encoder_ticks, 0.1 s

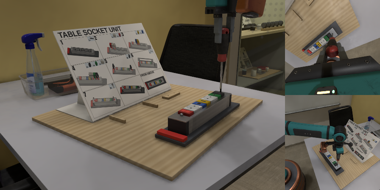R joints 9 11 84 0 85 166, 762 -106 240, 0 0 -100, 10 -100 0, 31. Camera 61 414 335, 90 -32 -30, -35 -94 -3
2145,2171,3001,2046,3020,3935,31

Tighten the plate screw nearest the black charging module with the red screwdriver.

2145,2171,3003,2046,3017,3939,0
